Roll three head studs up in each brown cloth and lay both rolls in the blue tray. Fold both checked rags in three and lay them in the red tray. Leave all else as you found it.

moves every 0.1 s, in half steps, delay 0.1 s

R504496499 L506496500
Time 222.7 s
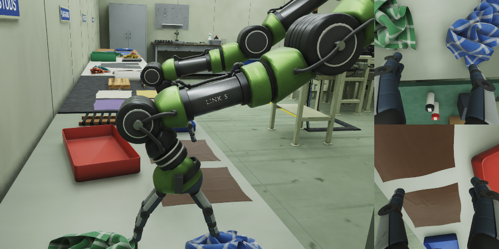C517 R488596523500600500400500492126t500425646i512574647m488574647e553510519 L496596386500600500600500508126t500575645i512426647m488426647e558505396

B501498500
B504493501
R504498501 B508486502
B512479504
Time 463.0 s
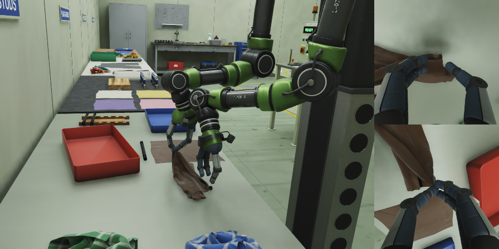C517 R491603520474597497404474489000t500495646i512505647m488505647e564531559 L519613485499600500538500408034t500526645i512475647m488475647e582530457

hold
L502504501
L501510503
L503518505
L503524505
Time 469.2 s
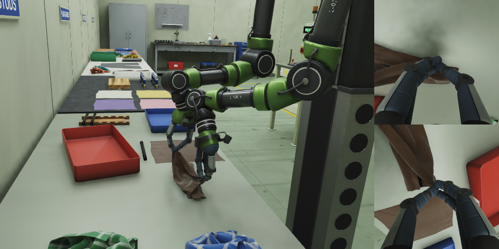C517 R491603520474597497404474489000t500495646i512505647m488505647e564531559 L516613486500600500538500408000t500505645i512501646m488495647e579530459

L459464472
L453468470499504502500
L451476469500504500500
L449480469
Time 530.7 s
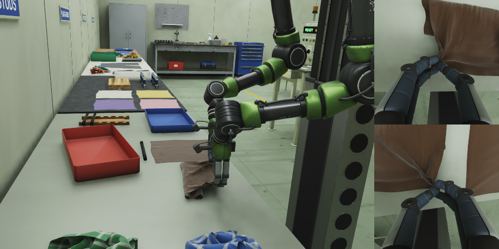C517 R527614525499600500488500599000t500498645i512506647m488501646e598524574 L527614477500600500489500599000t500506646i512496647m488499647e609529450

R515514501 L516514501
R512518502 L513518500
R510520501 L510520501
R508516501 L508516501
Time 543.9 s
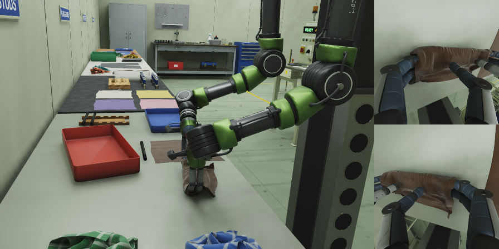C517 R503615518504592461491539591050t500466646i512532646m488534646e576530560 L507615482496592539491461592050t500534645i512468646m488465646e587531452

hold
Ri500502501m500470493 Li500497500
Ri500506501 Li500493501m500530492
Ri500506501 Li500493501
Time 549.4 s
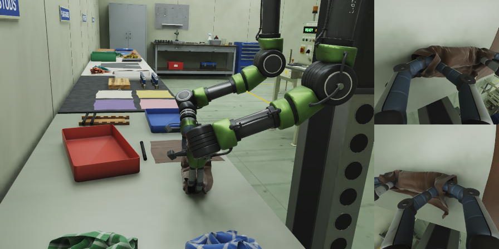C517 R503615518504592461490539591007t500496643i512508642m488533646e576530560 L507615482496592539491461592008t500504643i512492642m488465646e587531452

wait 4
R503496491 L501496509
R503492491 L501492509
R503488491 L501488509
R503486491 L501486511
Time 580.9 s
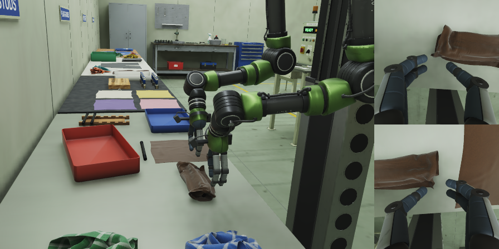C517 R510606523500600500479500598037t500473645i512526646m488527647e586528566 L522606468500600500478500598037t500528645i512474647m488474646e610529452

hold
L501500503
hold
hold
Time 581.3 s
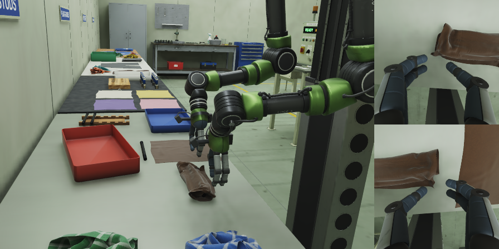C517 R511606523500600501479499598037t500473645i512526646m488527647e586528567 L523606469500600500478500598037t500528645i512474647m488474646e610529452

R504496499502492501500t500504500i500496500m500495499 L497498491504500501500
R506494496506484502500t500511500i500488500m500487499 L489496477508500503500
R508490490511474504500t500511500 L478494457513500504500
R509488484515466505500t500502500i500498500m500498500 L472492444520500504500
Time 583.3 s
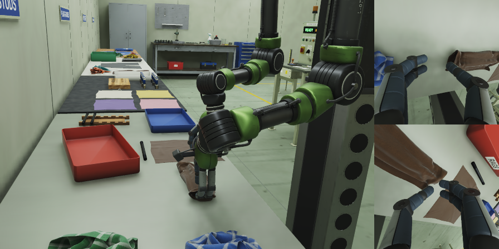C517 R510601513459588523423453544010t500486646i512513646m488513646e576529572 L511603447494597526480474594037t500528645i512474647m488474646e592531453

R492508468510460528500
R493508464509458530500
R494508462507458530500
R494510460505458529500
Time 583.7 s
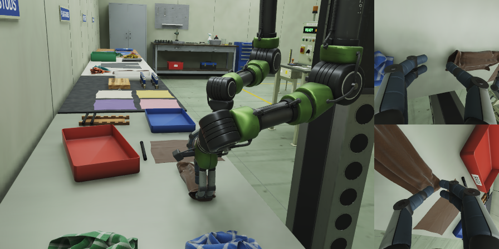C517 R508602507440579515425438522010t500486646i512513646m488513646e574530573 L511603447494597525480474594037t500528645i512474647m488474646e592531453

R496512461505458529500
R497512459503458528500
R500512462504460527500
R499512464503462524500
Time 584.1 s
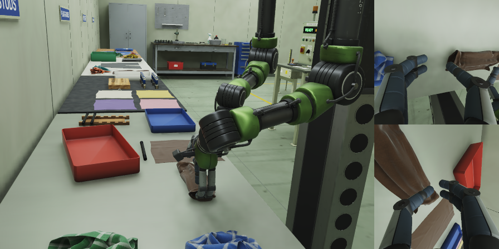C517 R507604500427568502432427504010t500486646i512513646m488513646e572530574 L511603447494597526480474594037t500528645i512474647m488474646e592531453

R500514468501466521500
R499516472500470519500
R499520479499476516500
R499522485499480515500
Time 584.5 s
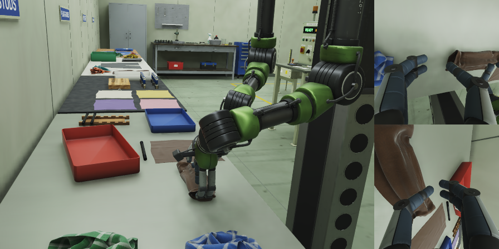C517 R506606495421561491440420494010t500486646i512513646m488513646e572530574 L511603447494597526480474594037t500528645i512474647m488474646e592531453

R497524491499484510500
R496528494499486508500
R496526499498490506500
R497522503
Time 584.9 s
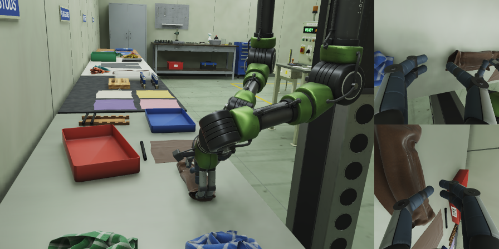C517 R506610494419556484445417489010t500486646i512513646m488513646e571530574 L511603447494597526480474594037t500528645i512474647m488474646e592531453

R499514504
hold
hold
hold
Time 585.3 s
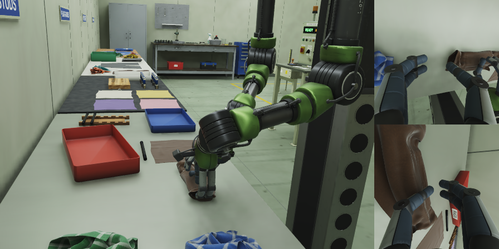C517 R505612494418555482446416488010t500486646i512513646m488513646e571530574 L511603447494597526480474594037t500528645i512474647m488474646e592531453

hold
R502500501
R502502501
R502504501
R502506501
R500506500t500499500
hold
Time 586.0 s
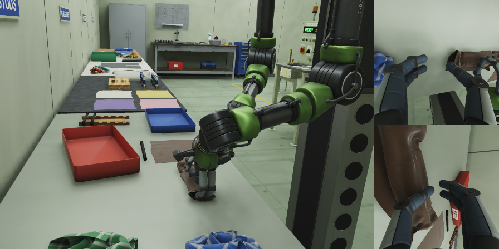C517 R505613494418555482446417488009t500487645i512513646m488513646e571530573 L511603447494597525480474594037t500528645i512474647m488474646e592531453

Rt500498500
hold
R501500503
R503502503
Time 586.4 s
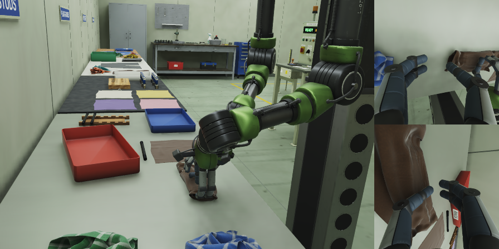C517 R505613494418555482446416488011t500485645i512513646m488513646e571530573 L511603447494597526480474594037t500528645i512474647m488474646e592531453

R503504503
R502506501
R502506501
hold
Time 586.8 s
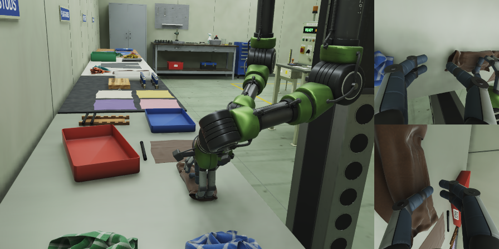C517 R505614494418555482446416489011t500485645i512513646m488513646e571530573 L511603447494597526480474594037t500528645i512474647m488474646e592531453

R502504501
hold
hold
hold
hold
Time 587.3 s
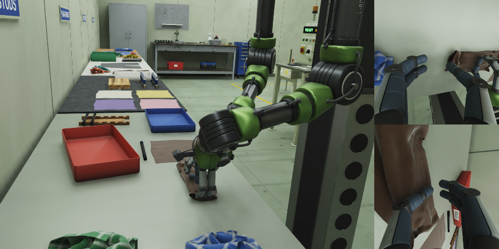C517 R505615494418555482446416488011t500485645i512513646m488513646e571530572 L511603447494597526480474594037t500528645i512474647m488474646e592531453

R496500501
R490502499
R484504497
R480504496t500500501
R480504496
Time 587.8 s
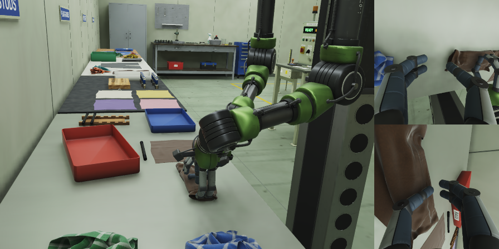C517 R504615494419555482446417488010t500486645i512513646m488513646e571530572 L511603447494597525480474594037t500528645i512474647m488474646e592531453

R478502495
R478502497
R480502498
R480504498t500498500
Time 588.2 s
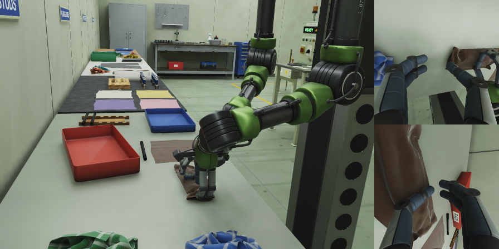C517 R500615493419555482446417488009t500487646i512513646m488513646e570530569 L511603447494597526480474594037t500528645i512474647m488474646e592531453

R480504498
R478502495t500497500
R478502497t500497501 L500500500
R478502497t500497501
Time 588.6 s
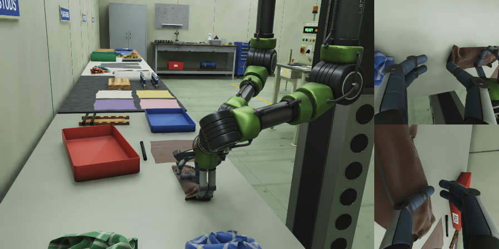C517 R498615492419556482445417488009t500487645i512513646m488513646e570530568 L511603447494597525480474594037t500528645i512474647m488474646e592531453

R478504497t500497501
R480504498
R480504498
R480502498
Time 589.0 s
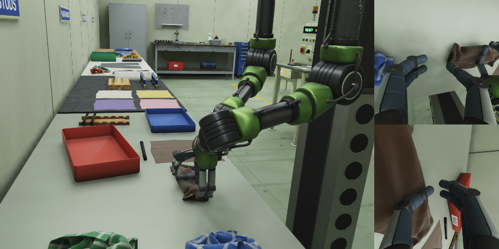C517 R494615491419556482445417488010t500486646i512513646m488513646e569531566 L511603447494597526480474594037t500528645i512474647m488474646e592531453

R480502498
R480502498
R480504498t500497500
R480504498
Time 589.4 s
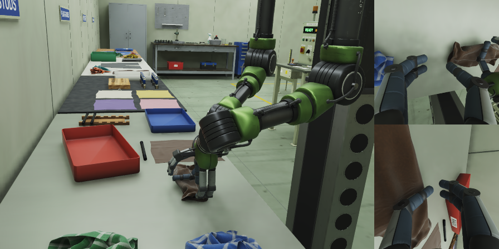C517 R491615490419556482445417488011t500485646i512513646m488513646e568531563 L511603447494597526480474594037t500528645i512474647m488474646e592531453

R480504498
R479504499
R479504499
hold
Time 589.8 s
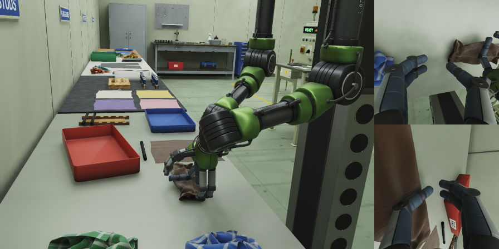C517 R488615490419556482445417488011t500485645i512513646m488513646e566531561 L511603447494597526480474594037t500528645i512474647m488474646e592531453

Rt500498501
R497504501
hold
Rt500499500
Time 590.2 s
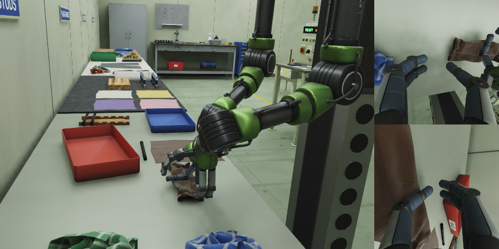C517 R486615489419556482445417488012t500484646i512513646m488513646e566531561 L511603447494597526480474594037t500528645i512474647m488474646e592531453

hold
Rt500499500
hold
hold
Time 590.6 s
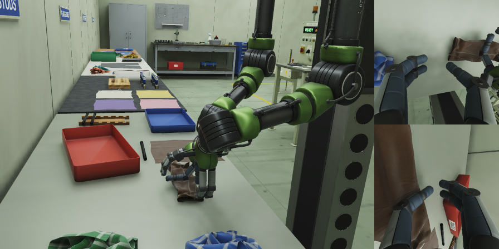C517 R486615489419556482445417488011t500485645i512513646m488513646e566531561 L511603447494597526480474594037t500528645i512474647m488474646e592531453

R501494503
R501488503501500504500
R501484503500500506500
R505482504t500500501
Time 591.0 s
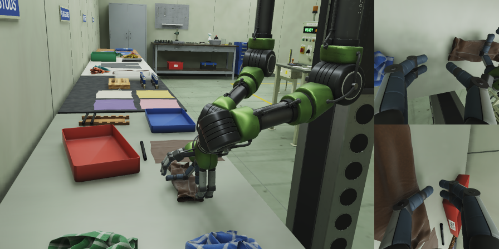C517 R486614490419556482446417488012t500484646i512513646m488513646e566531561 L511604447494597526480474594037t500528645i512474647m488474646e592531453

R519486506t500501500
R537492510
R548498514499500502500
R549500512
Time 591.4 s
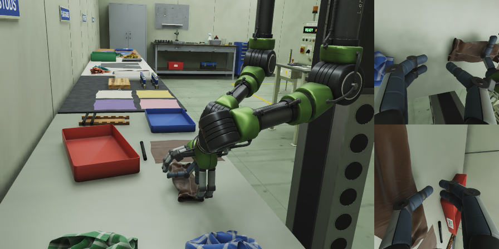C517 R489612490418554482447416488011t500485646i512513646m488513646e569531565 L511603447494597526480474594037t500528645i512474647m488474646e592531453

R541508511
R527510507
R515514505
R508514503
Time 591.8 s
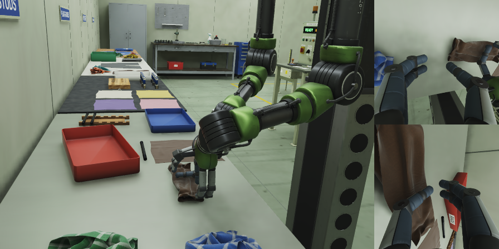C517 R495613492417553482448415489011t500485646i512513646m488513646e570530567 L511603447494597525480474594037t500528645i512474647m488474646e592531453

hold
R504506501
hold
hold
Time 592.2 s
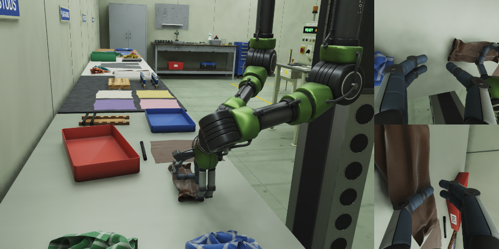C517 R495615492417553482448415488010t500486645i512513646m488513646e569530567 L511603447494597526480474594037t500528645i512474647m488474646e592531453

hold
hold
hold
hold
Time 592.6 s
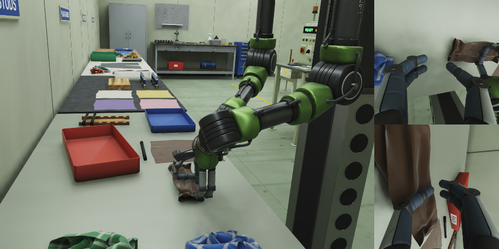C517 R495615492417554482448416488009t500487645i512513646m488513646e569530567 L511603447494597526480474594037t500528645i512474647m488474646e592531453

R502502501t500498500
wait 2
Rt500497501
hold
R499504502t500496501
Rt500496501
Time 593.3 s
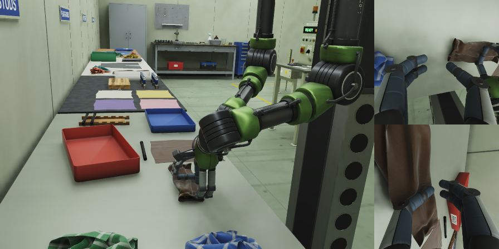C517 R495615492418554482448416488009t500487645i512513646m488513646e569531567 L511603447494597526480474594037t500528645i512474647m488474646e592531453

R501502503
hold
R497502501t500495501
R492502499t500495502
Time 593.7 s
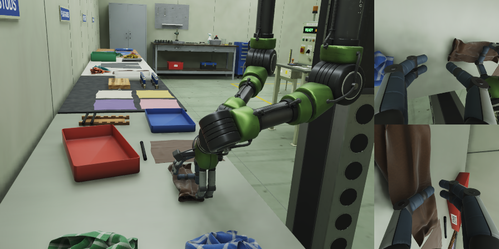C517 R495615492418554482447416488009t500487645i512513646m488513646e569531567 L511603447494597526480474594037t500528645i512474647m488474646e592531453

R486502498t500495502
R482502496t500495502
R480504498
R480502498
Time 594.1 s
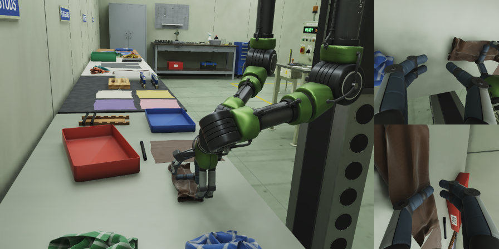C517 R494615491418554482447416488011t500485646i512513646m488513646e569531566 L511603447494597525480474594037t500528645i512474647m488474646e592531453

R480502498
R480502498
R480504498
R479504499
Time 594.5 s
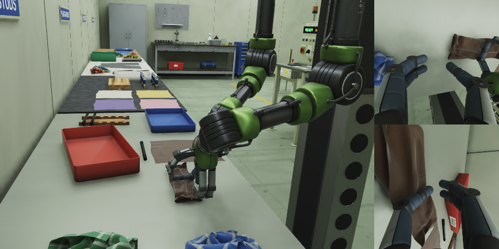C517 R491615491418554482447416488011t500485646i512513646m488513646e568531564 L511603447494597526480474594037t500528645i512474647m488474646e592531453

R479502499
R478502497t500497500
R478502497
R478502497t500498500
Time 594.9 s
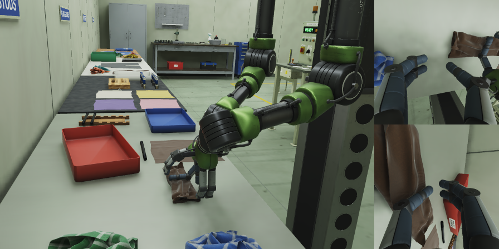C517 R488615490418554482447416488012t500484646i512513646m488513646e567531562 L511603447494597526480474594037t500528645i512474647m488474646e592531453

R477504499
R480504498
R480502498t500499500
R480502498
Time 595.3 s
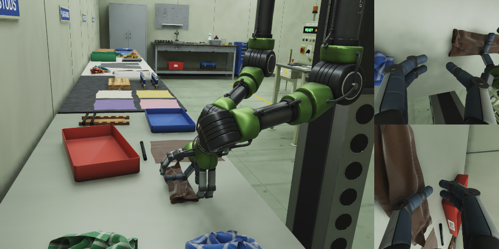C517 R485615489418554482447416488012t500484646i512513646m488513646e566531560 L511603447494597526480474594037t500528645i512474647m488474646e592531453

R478502497t500499500
R478502497
R480502498
R481502500
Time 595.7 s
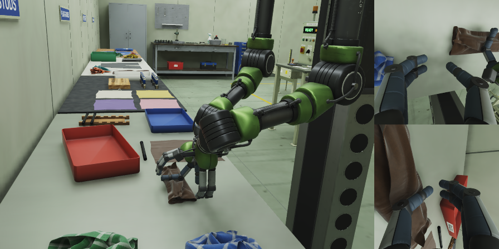C517 R482614489418554482447416488011t500485645i512513646m488513646e565531558 L511603447494597526480474594037t500528645i512474647m488474646e592531453

R479502499t500499500
R479502499
R480502498t500500501
R482502498
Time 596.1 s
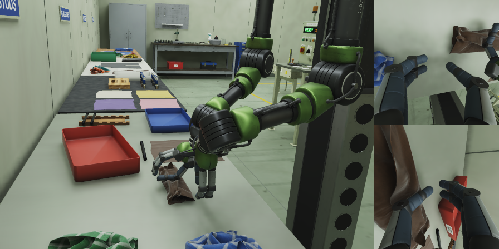C517 R478614488418554482447416489011t500485645i512513646m488513646e563531556 L511603447494597526480474594037t500528645i512474647m488474646e592531453

R484502499
hold
Rt500499500
hold
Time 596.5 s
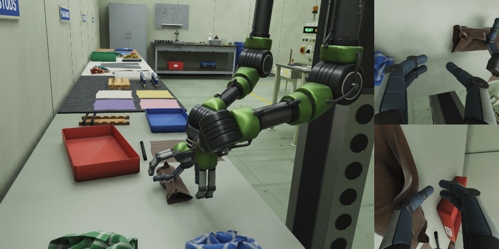C517 R476615488418554482447416488011t500485646i512513646m488513646e562531555 L511603447494597526480474594037t500528645i512474647m488474646e592531453

hold
hold
R501494503t500495499i500504500m500504500
R502486501499498502500t500485499i500512500m500513500
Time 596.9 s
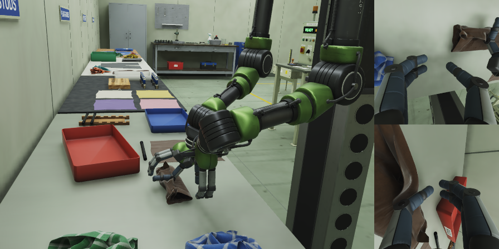C517 R476614487418554482447416488011t500485646i512513646m488513646e562531555 L511603447494597526480474594037t500528645i512474647m488474646e592531453

R504474501t500483499i500512500
R506466502t500485499
R508462503t500493499
R507464504500502500500t500502500
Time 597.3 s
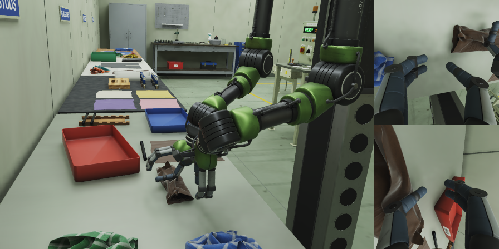C517 R476612488418554481448416488038t500469645i512524646m488525646e563531557 L511604447494597526480474594037t500528645i512474647m488474646e592531453

R506470508501506496500t500505501
R503474509503512492500t500505501
R500478513502518486500
R499480515501522484500
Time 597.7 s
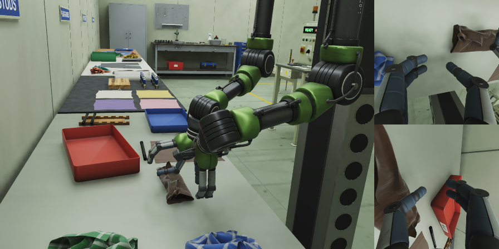C517 R477606489418556485445417489037t500472645i512526646m488526646e564531558 L511603447494597526480474594037t500528645i512474647m488474646e592531453

R498482518498528480500
R502482520497532478500
R505482523496536475500
R506482525496540473500
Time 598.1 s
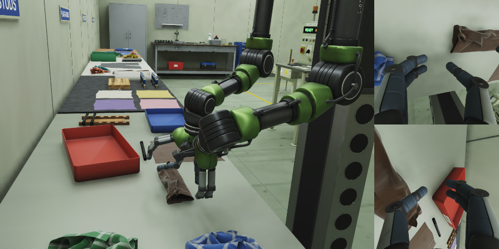C517 R477604491423563494437422497036t500473645i512526646m488526646e563531557 L511604447494597526480474594037t500528645i512474647m488474646e592531453

R506482525497540472500
R509482524497542472500
R511482523495542471500
R513482523495542471500
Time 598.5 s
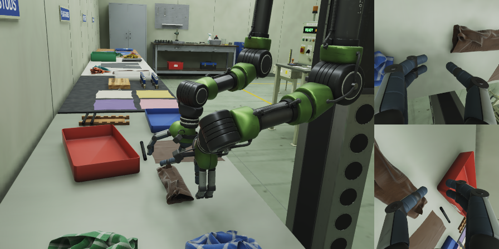C517 R478601496435575510427434515036t500473645i512526646m488526646e560530554 L511603447494597526480474594037t500528645i512474647m488474646e592531453

R514482521493540470500
R514484521492538472500
R515486520492536474500
R513490517493534477500
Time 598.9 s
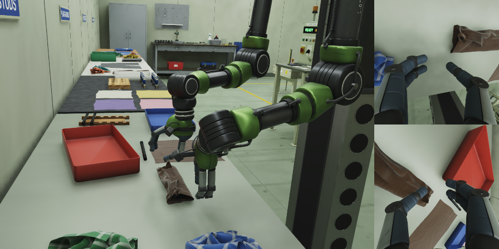C517 R480599499450585519423447534036t500473645i512526646m488526646e557530552 L511604447494597526480474594037t500528645i512474647m488474646e592531453

R514494515490532478500
R512498515489530482500
R511502516489530484500
R509504518489530484500
